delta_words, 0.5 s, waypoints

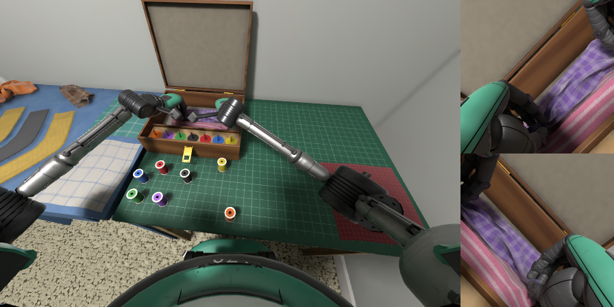R -30 432 459, 0 97 25, -16 -24 96, 0, tips 15 42 122, 22 55 125, 4 54 125, -12 51 122, -28 52 110. L -197 430 479, 4 97 24, -33 24 -92, 2, tips 16 -41 122, 21 -57 124, 4 -59 124, -12 -55 122, -28 -57 109. Base. Head 0 48. Camera 482, 0 82 57, 100 0 0

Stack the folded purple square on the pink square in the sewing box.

R left 1 up 2 near 8 tipnear 3t502503499i500497499m500500500r500500500l500500500 L left 1 up 2 near 8 tipnear 2 open 1t500500500i500500500m500500500r500500500l500500500 B500500500
